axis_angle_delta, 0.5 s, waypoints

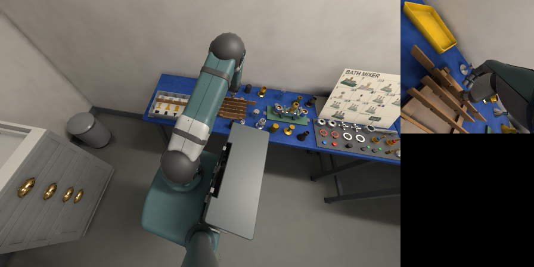R -15 -612 73, -21 -3 -98, 15 -99 0, 16, tips 15 34 125, 21 65 125, 5 65 125. Base. Head -71 62. Camera -39 112 856, 15 -44 -88, -95 -33 0

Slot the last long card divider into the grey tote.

position: -0.4 0.0 -2.7; rotation: -0.38 0.59 -0.71 0.5; gripper: 1.6; thumb: 0.0 0.0 0.0; index: 0.0 0.0 0.0; middle: 0.0 0.1 0.0
base: 0.0 0.0 0.0
head: 0.1 0.0
